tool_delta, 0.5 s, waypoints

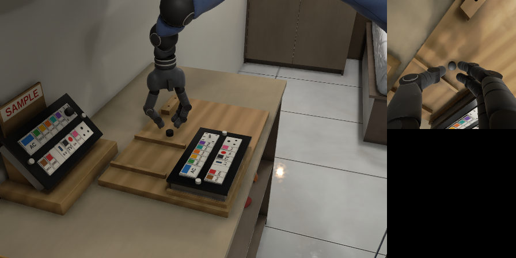R -82 623 1029, 0 100 0, 95 0 32, 24, tips 0 -24 177, 15 23 178, -15 22 178. Base. Camera 697, -1 54 84, 100 1 0

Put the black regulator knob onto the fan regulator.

R501501530500500500499t500500500i500500500m500500500 B500500500
